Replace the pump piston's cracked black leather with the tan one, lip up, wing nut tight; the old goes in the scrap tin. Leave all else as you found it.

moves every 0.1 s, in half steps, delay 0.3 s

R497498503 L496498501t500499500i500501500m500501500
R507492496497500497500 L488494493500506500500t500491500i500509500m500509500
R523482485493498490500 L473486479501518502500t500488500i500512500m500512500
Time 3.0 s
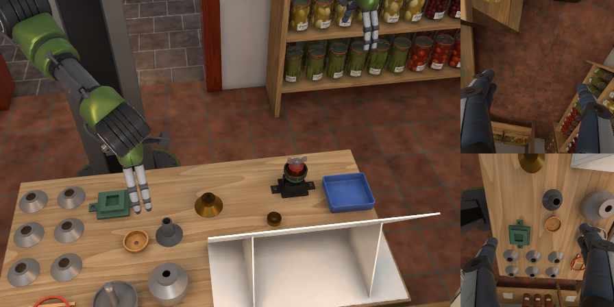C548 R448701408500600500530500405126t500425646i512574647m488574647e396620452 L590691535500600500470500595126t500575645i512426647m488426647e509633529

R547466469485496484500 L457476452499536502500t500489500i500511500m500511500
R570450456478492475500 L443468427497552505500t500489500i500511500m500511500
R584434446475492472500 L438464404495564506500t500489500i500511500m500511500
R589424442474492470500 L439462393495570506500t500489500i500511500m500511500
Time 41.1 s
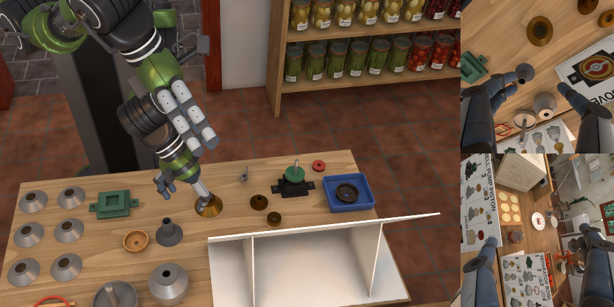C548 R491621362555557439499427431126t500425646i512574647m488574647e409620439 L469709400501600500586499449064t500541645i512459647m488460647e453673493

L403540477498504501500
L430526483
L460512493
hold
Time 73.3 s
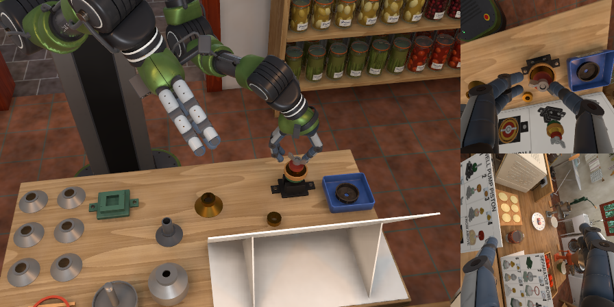C548 R492621362555557439499427431126t500425646i512574647m488574647e409620439 L537712433500600500598500478044t500531646i512470647m488470647e473676507

L469498551t500497500
L495500560t500495500
L526500559t500494499
L547500540
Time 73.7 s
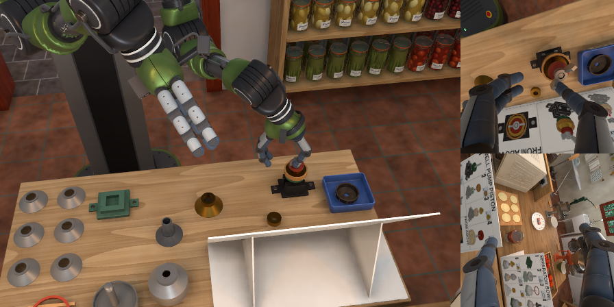C548 R491621362555557439499427431126t500425646i512574647m488574647e409620439 L528711433501600499598499478049t500536646i512470647m488470647e468679511

L558500512t500498500
L555502482
L537500456t500503501
L510500443t500504501
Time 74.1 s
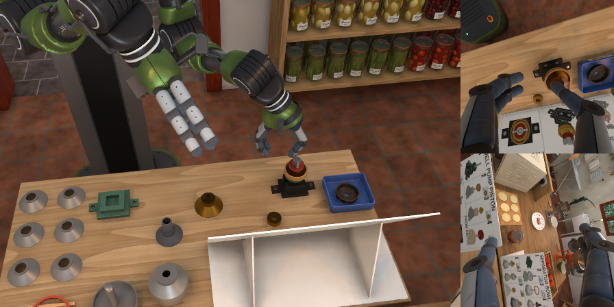C548 R491621362555557439499427432126t500425646i512574647m488574647e409620439 L532711440500600499597500478041t500528645i512470647m488470647e469679514

L480498446t500505501
L453498462
L440496487
L439498518
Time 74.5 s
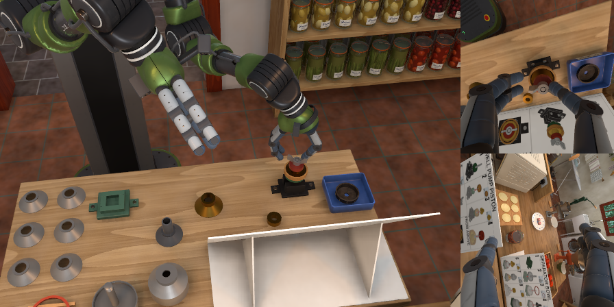C548 R492621362555557439499427431126t500425646i512574647m488574647e409620439 L538712434500600500598500478042t500529645i512470647m488470647e473677507

L456498542t500498499
L478498559t500496499
L507500560t500495499
L537500554t500496499
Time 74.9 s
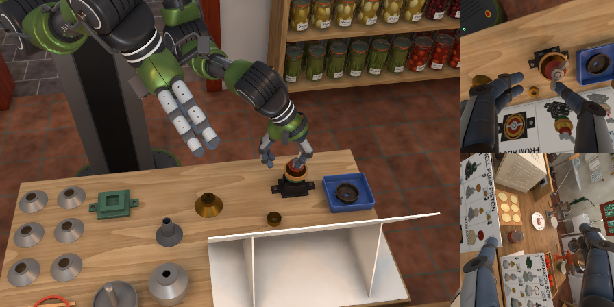C548 R491621362555557439499427431126t500425646i512574647m488574647e409620439 L529712432501600500598499478048t500536646i512470647m488470647e469678510

L554500528
L558500499
L547502469t500502501
L526500446t500504501
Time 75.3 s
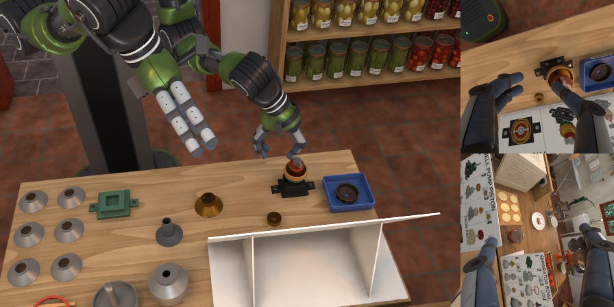C548 R491621362555557439499427431126t500425646i512574647m488574647e409620439 L530712440500600499597500477042t500529645i512470647m488470647e468680514

L497500442
L467498451t500504501
L446496472t500503501
L436496502
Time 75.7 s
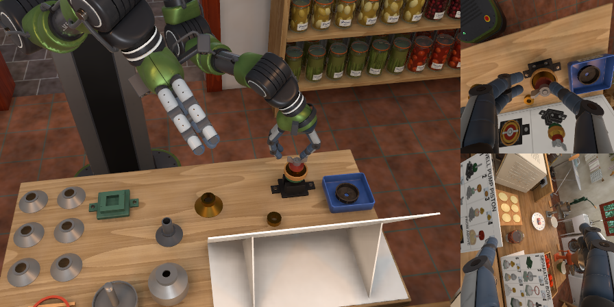C548 R492621363555557439499427432126t500425646i512574647m488574647e409620439 L538713436500600500598500478041t500529645i512470647m488470647e473677508

L446498529
L465500550t500497499
L492500559t500495499
L522500560t500494499
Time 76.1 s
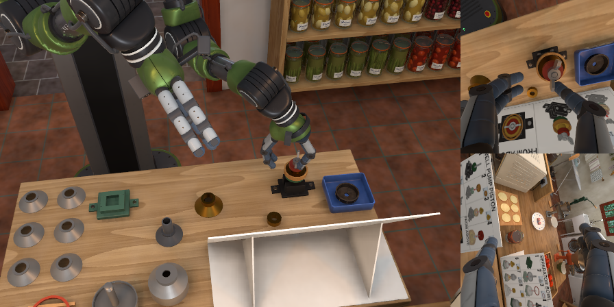C548 R491621362555557439499427431126t500425646i512574647m488574647e409620439 L530712431500600500598500478048t500536646i512470647m488470647e469678509

L544500541
L557500516
L554502486
L542500458t500503500
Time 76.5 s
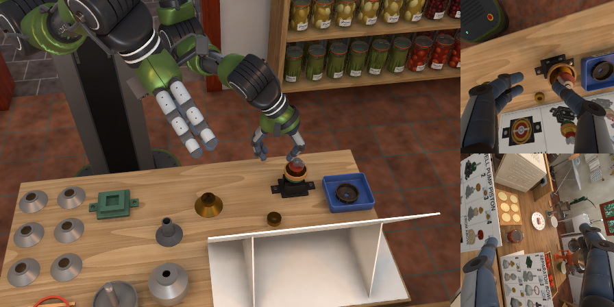C548 R491621362555557439499427431126t500425646i512574647m488574647e409620439 L529712439500600499597499477043t500530645i512470647m488470647e467680515

L515500445t500504501
L484498444t500505501
L460496458
L446496480t500503500
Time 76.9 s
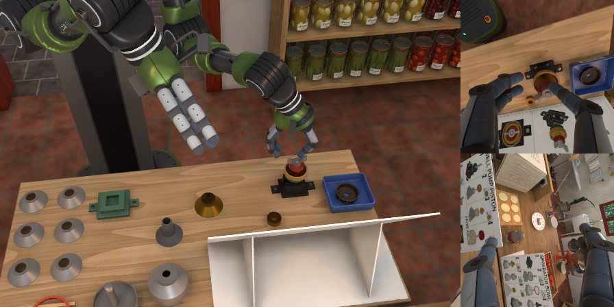C548 R492621363555557439499427432126t500425646i512574647m488574647e409620439 L537713437500600500598500478040t500528645i512470647m488470647e472677509

L449496503
L458498519t500498499
L469498524
L478498525t500493499
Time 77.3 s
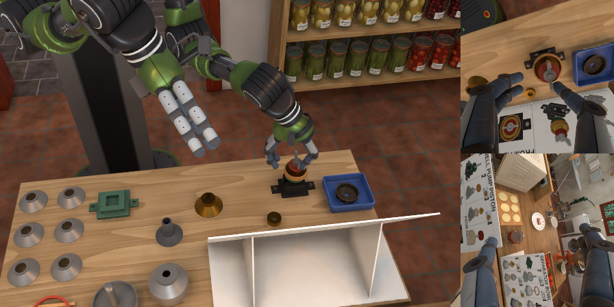C548 R491621362555557439499427431126t500425646i512574647m488574647e409620439 L532713431500600500598500478048t500535646i512470647m488470647e470677508

L486498523t500490499
Lt500488499
L493500519t500485499
Lt500483498
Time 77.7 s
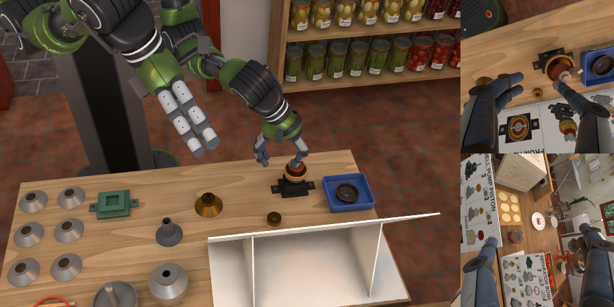C548 R492621362555557439499427431126t500425646i512574647m488574647e409620439 L528713433501600499597499477053t500540646i512470647m488470647e468679511

Lt500482498
Lt500481497
Lt500480497
Lt500479496
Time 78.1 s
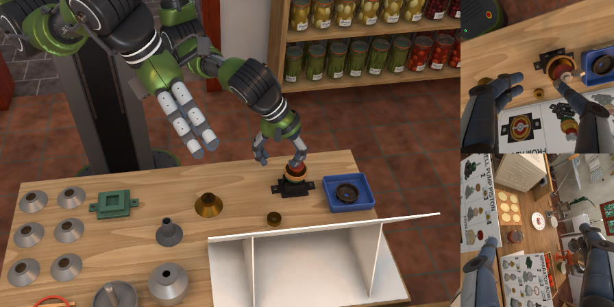C548 R491621362555557439499427431126t500425646i512574647m488574647e409620439 L528712433501600499597499476052t500539646i512470647m488470647e468679511

L497500509t500478496
L508498491t500478495
L515490479t500477495
L512470478
